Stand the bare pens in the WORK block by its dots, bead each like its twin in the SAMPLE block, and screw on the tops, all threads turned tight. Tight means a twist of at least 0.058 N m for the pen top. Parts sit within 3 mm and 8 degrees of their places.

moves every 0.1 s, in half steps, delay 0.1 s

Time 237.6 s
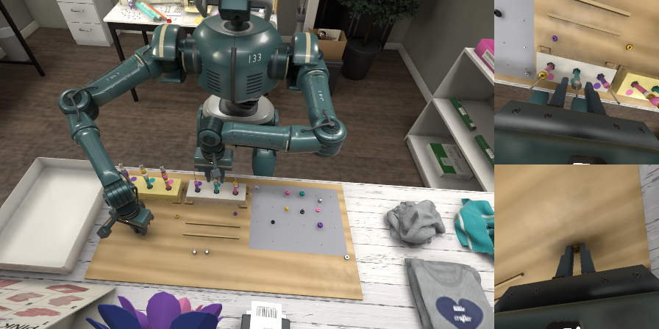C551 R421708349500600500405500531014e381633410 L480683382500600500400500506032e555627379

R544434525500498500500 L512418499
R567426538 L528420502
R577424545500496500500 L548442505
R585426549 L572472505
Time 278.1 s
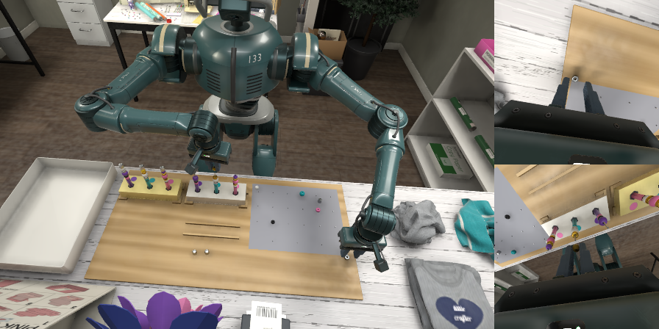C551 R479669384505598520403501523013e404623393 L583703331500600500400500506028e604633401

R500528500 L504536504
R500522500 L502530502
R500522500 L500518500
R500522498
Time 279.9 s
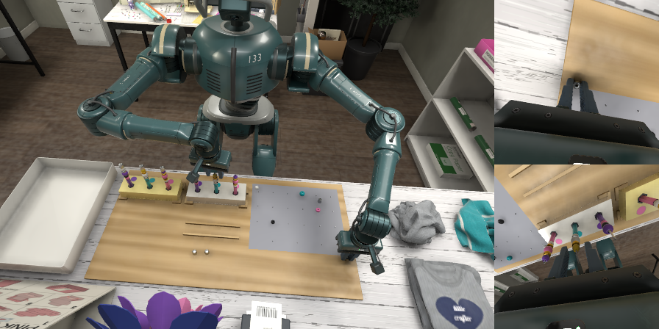C551 R479677384505598520403501523032e404627393 L584710331500600500400500506014e604636401

hold
R500488500 L498488502500500500496
R500464498498500500500 L494468502
R489448489496500502500 L477450511
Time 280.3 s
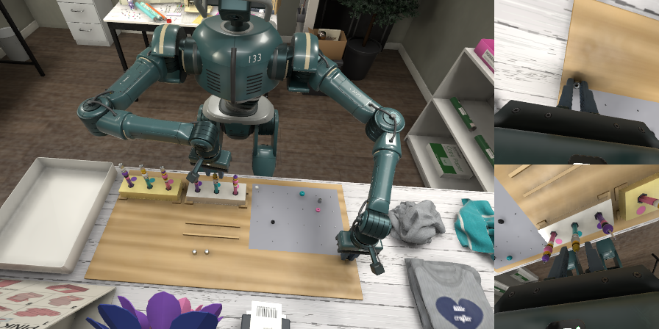C551 R479675384505598520403501523032e404626393 L583708331500600500400500506014e604635402

R474444476494500502500 L445442523
R455458455492500502500 L420444535
R436476434492500502500 L404446542
R423498421492500502500 L399452546
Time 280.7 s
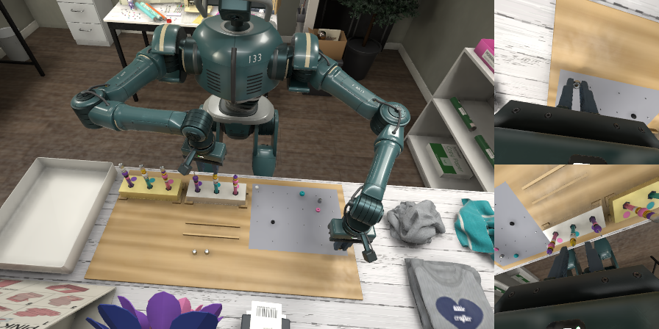C551 R472665377504599515403500523032e400620395 L571696337500600500400500506014e606631402

R419516417490500503500 L395458547
R417530417488500503500 L393462549
R417536417488500503500 L393462549e470488472
R419540419490500503500 L391464549e460484464
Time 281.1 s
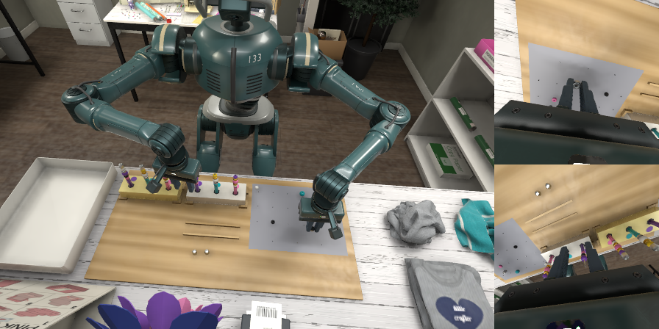C551 R455669359503600509403501523032e393622399 L548687347500600500400500506014e602629398

R423544421490500505500 L391466549
R431544428490500505500 L391468549502500502500
R444536443490500503500 L393470549
R464524464 L391470549
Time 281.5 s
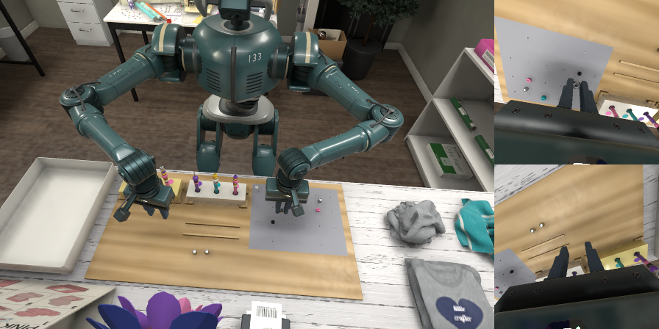C551 R440677344500600502403500523032e391625400 L525680357500600500400500506014e591626390

R483512483 L389470549
L389472549
R502500498498500500500 L391474549
L389476549
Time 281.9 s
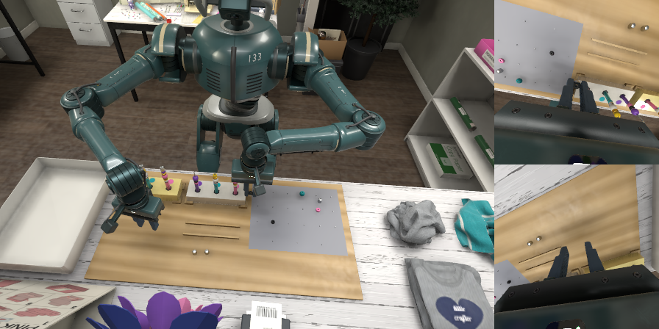C551 R436680340500600501403500523032e391625400 L505675366500600500400500506014e578625383

L391478549
L389480549
L391482547
L400490542
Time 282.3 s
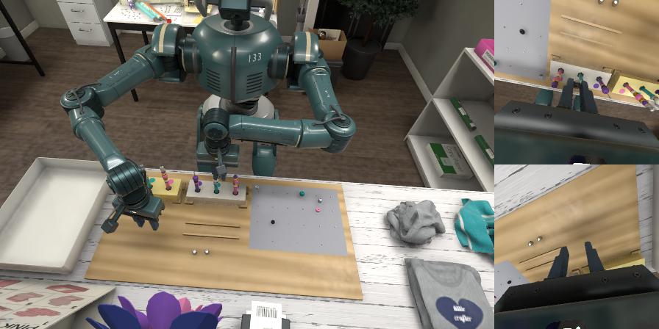C551 R436680340500600500403500523032e391625400 L481670376500600500400500506014e556623379

L422500535
L449504523
L479504509
hold
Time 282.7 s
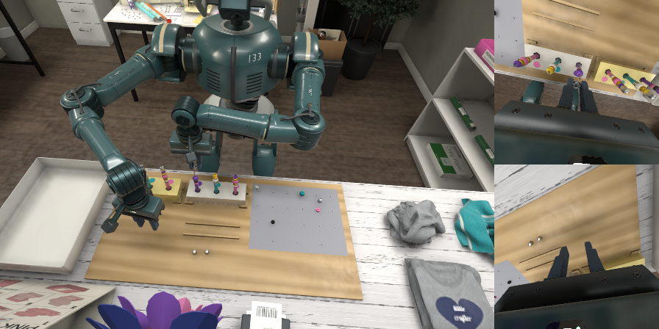C551 R436679340500600500403500523032e391625400 L464669384500600500400500506014e539622379

hold
hold
hold
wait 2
L498514498
